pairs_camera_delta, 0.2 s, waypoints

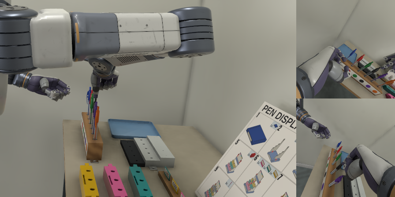R -163 -10 1219, -20 83 52, 7 -51 86, 0, tips 21 44 80, 18 46 124, 7 43 75, -10 40 66, -22 39 60. L -297 -10 1358, 72 55 -43, -57 12 -81, 7, tips 18 -31 106, 18 -63 108, 6 -44 74, -10 -41 66, -22 -39 60. Camera 1245, 13 -96 -23

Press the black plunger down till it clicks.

R: position x=+0 y=+1 z=+1 rotation rx=-0.1 ry=+0.0 rz=+0.0 thumb thumb_x=+0 thumb_y=+0 thumb_z=+0 index index_x=+0 index_y=+1 index_z=+0 middle middle_x=+0 middle_y=+0 middle_z=+0 ring ring_x=+0 ring_y=+0 ring_z=+0 little little_x=+0 little_y=+0 little_z=+0 | L: position x=+0 y=+0 z=+1 grip=+1 thumb thumb_x=+0 thumb_y=+0 thumb_z=+1 index index_x=+0 index_y=+0 index_z=+0 middle middle_x=+0 middle_y=+0 middle_z=+0 ring ring_x=+0 ring_y=+0 ring_z=+0 little little_x=+0 little_y=+0 little_z=+0
